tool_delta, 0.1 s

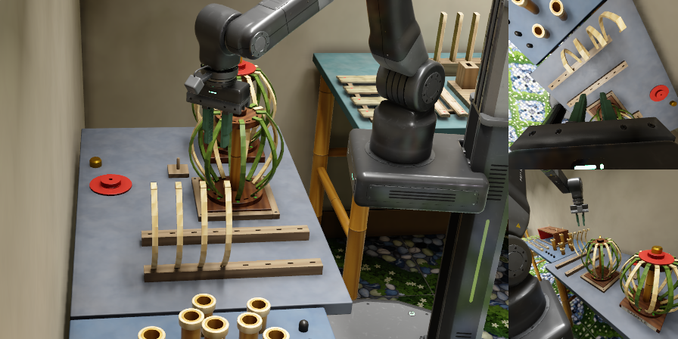R -34 706 1472, 0 100 3, -91 -2 41, 24. Base. Camera 1742, 3 46 89, 100 -5 0

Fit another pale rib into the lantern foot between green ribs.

R548460513500499467500 B500500500
